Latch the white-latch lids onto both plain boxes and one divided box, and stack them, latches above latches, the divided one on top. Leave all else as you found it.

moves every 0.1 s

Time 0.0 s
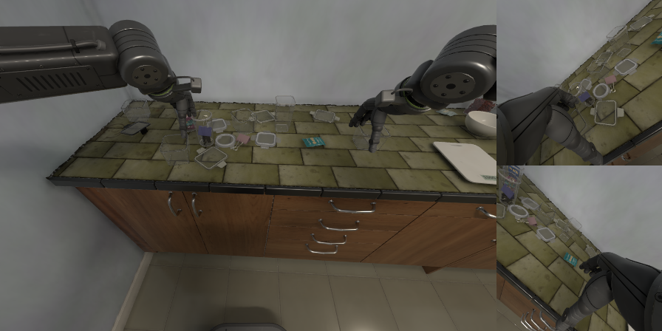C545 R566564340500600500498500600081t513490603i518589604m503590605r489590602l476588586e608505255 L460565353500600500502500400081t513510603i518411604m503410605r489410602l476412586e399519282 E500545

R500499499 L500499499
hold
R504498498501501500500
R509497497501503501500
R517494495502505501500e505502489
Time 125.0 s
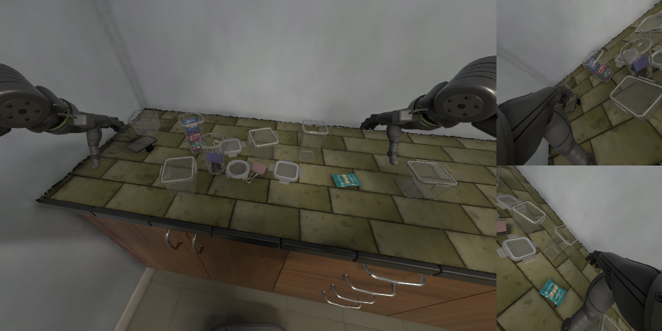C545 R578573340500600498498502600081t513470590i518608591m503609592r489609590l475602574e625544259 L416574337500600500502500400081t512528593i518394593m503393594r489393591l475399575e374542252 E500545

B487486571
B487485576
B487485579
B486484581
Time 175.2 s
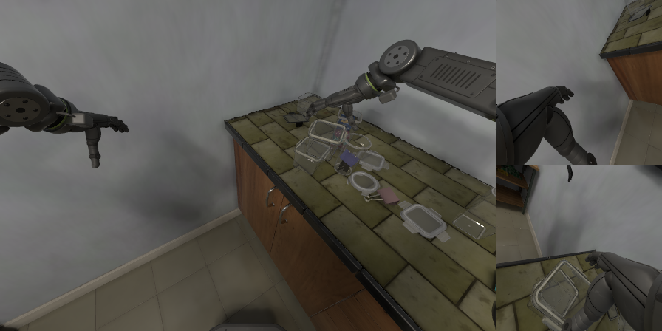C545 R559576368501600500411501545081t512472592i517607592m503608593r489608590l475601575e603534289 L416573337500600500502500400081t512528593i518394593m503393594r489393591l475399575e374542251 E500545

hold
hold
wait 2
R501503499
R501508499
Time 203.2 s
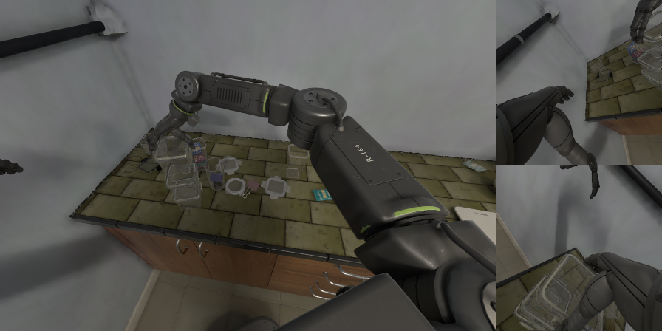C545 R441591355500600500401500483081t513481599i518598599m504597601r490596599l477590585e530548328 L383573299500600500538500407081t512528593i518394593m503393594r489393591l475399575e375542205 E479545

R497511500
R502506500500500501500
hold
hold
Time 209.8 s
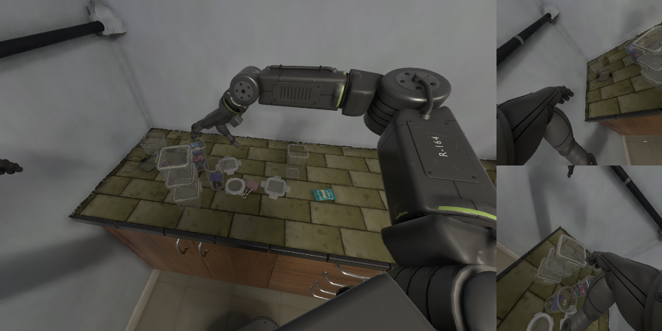C545 R474586357500600501403499523081t512471592i518607592m504608593r489609590l475603572e569538325 L383573299500600500537500407081t512528593i518394593m503393594r489393591l475399575e374542205 E479545

R549497501500517500500e541497483
R536498501500512499500e527500488
R520499500500507499500e514499493
Re504500498
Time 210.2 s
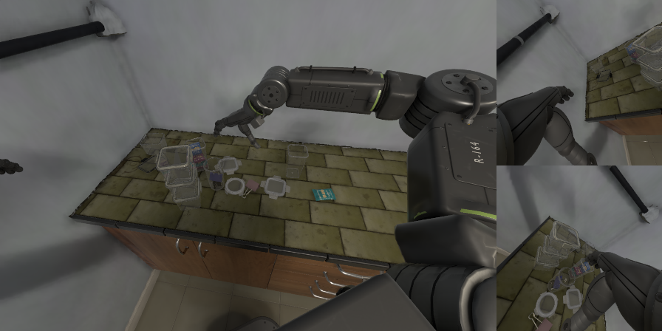C545 R490585358500600501409499542081t512471592i518607592m504608593r489609590l475603572e581538320 L383573299500600500537500407081t512528593i518394593m503393594r489393591l475399575e374542205 E479545

hold
hold
hold
hold
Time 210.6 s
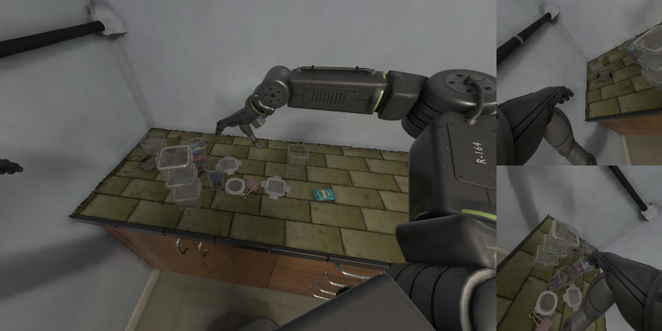C545 R491585358500600501410500543081t512471592i518607592m504608593r489609590l475603572e582538320 L383573299500600500537500407081t512528593i518394593m503393594r489393591l475399575e374542205 E479545

hold
hold
hold
hold
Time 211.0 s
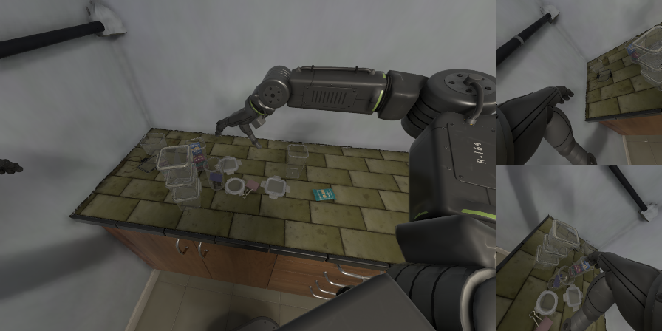C545 R491585358500600501409500543081t512471592i518607592m504608593r489609590l475603572e581538320 L383573299500600500537500407081t512528593i518394593m503393594r489393591l475399575e374542205 E479545

hold
hold
hold
hold
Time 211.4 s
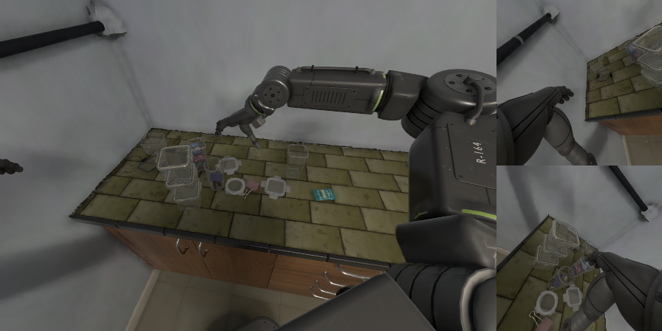C545 R491585358500600501409500543081t512471592i518607592m504608593r489609590l475603572e581538320 L383573299500600500537500407081t512528593i518394593m503393594r489393591l475399575e374542205 E479545

done
